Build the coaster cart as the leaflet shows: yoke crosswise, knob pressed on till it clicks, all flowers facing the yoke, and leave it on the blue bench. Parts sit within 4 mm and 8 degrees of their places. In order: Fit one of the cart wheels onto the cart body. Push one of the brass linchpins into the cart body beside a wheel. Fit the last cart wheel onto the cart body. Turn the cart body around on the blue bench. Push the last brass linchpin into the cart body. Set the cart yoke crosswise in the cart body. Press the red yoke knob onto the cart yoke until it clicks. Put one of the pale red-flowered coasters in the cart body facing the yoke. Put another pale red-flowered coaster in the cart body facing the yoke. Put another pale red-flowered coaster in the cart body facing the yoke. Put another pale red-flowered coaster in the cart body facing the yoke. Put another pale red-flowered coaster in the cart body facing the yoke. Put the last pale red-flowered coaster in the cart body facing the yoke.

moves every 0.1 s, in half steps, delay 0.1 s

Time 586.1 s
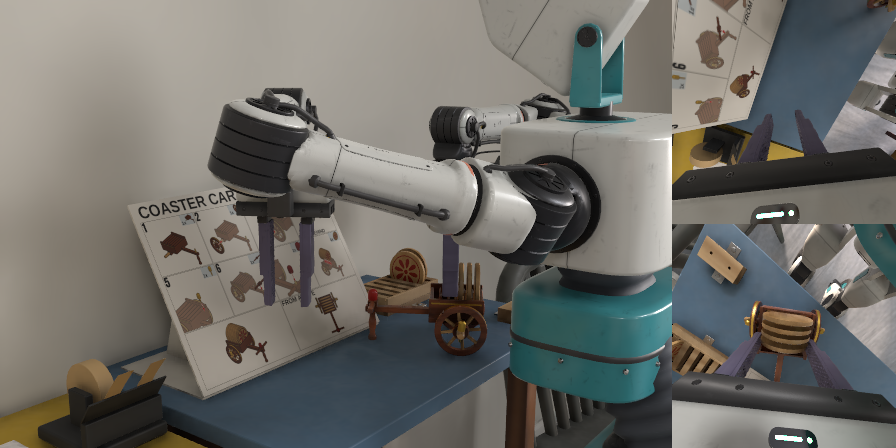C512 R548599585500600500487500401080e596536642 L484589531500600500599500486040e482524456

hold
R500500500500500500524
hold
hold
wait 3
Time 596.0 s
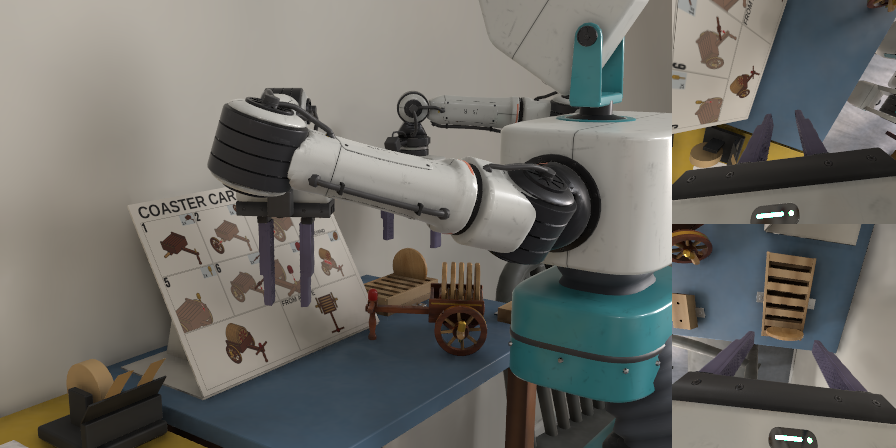C512 R537598658500600499422500563104e611535648 L484589531500600500599500486040e482524456

hold
hold
hold
hold
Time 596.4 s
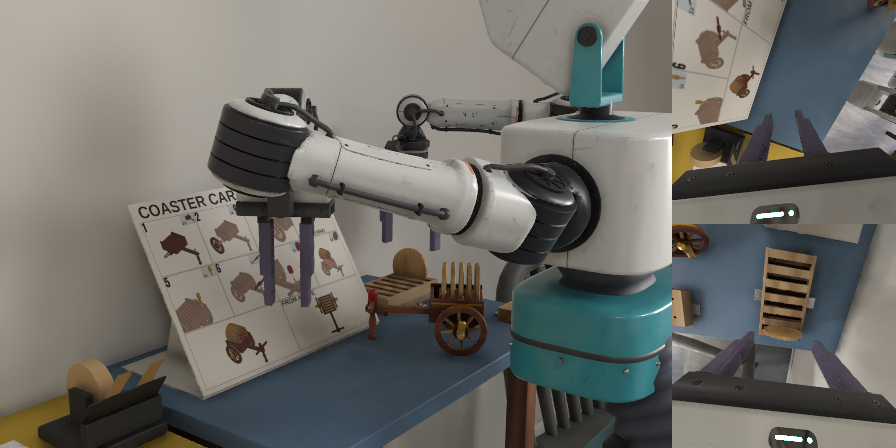C512 R537599658500600500422500562104e611535648 L484589531500600500599500486040e482524456

R501514498
R501532498
R501544498
R504546498
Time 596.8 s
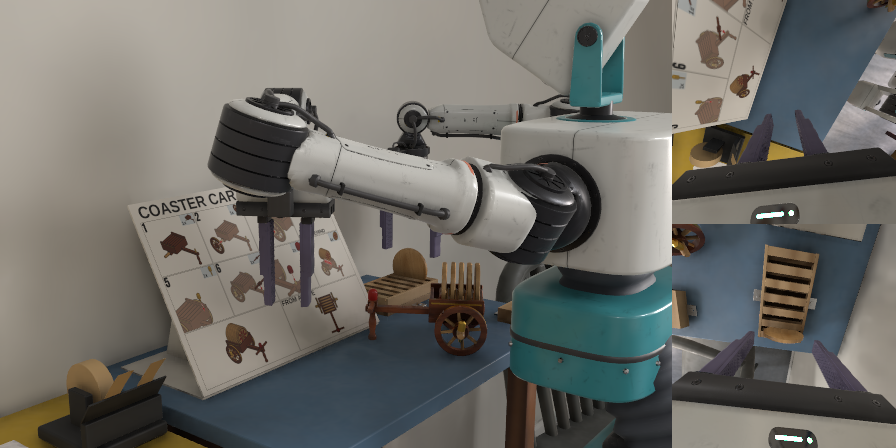C512 R537604658500600500422500562104e612538648 L484589531500600500599500486040e482524456

R501538498
R500528500500500500463
R500514500
hold
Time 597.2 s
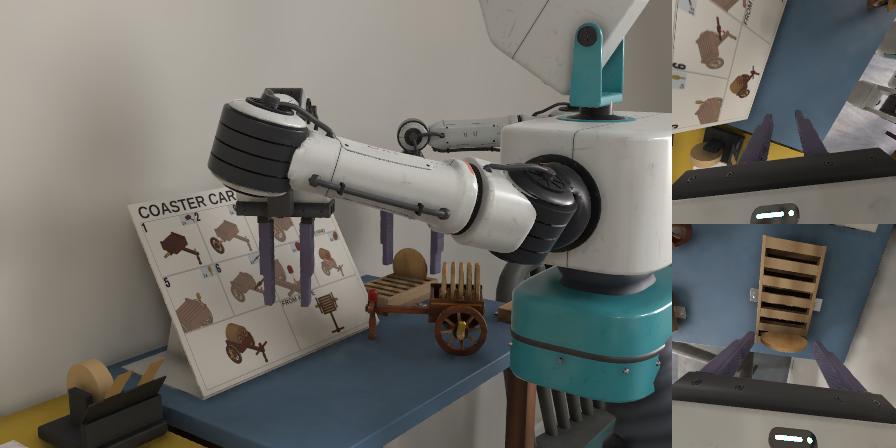C512 R537611657500600500422500562104e612541648 L484589531500600500599500486040e482524456

R500500500
hold
hold
R500496500
R500476500
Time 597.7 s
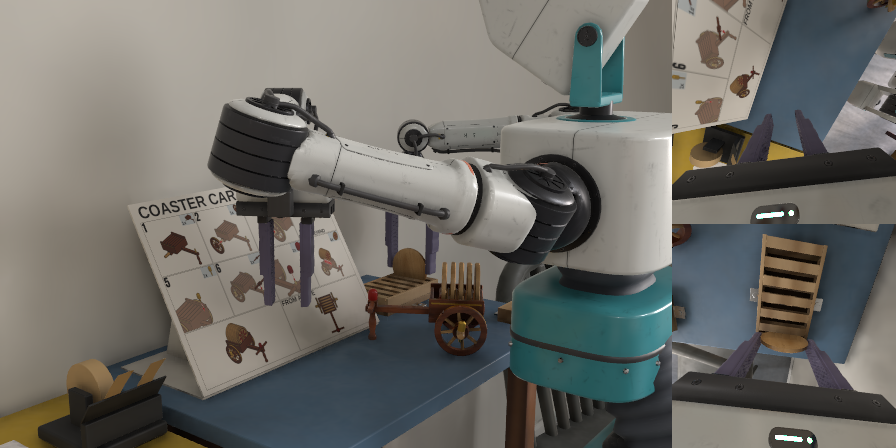C512 R537611657500600500422500562080e612541648 L484589531500600500599500486040e482524456

R499450497500498500500
R496428478500480500500
R490420454500456500500
R479434435500432500500
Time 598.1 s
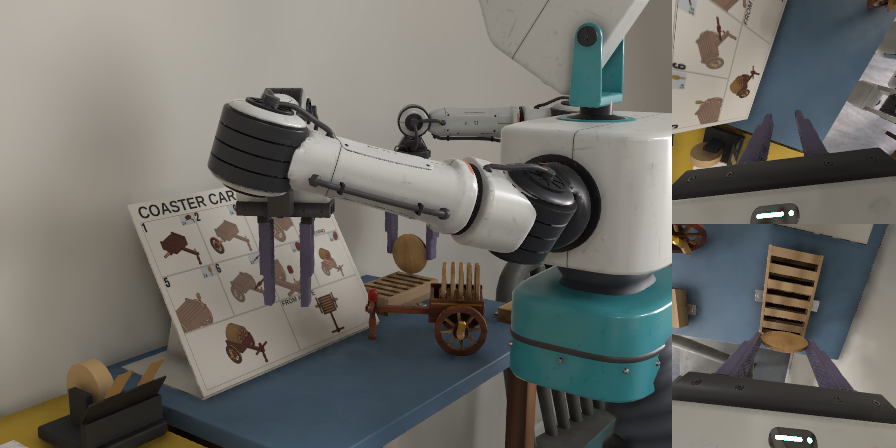C512 R537599654500600500415499553080e612535648 L484589531500600500599500486040e482524456

R467454424500412500500e466474486
R464466418500404500500
R469466414500404500500
R485466405500404500500
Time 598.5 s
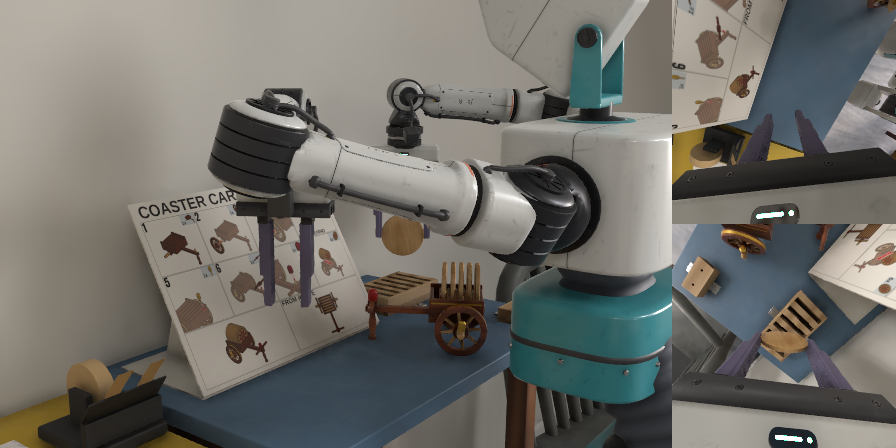C512 R530588637499600500401499489080e604531644 L483589531500600500599500486040e482524456

R501468395500406500500
R517470389500410500500
R529472389498414499500
R535478388498416499500e483484489
